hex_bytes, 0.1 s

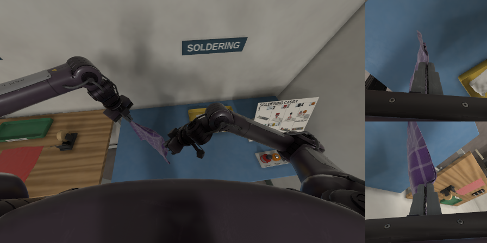R -69 513 209, -60 79 12, -47 -22 -85, 2. L -265 509 339, 9 99 8, 54 -11 83, 2. Base. Head 0 57. Camera 844, 0 84 54, 100 0 0

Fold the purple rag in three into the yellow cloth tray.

800800800800800800FA87FD802800800800800F8B84F74A816800800
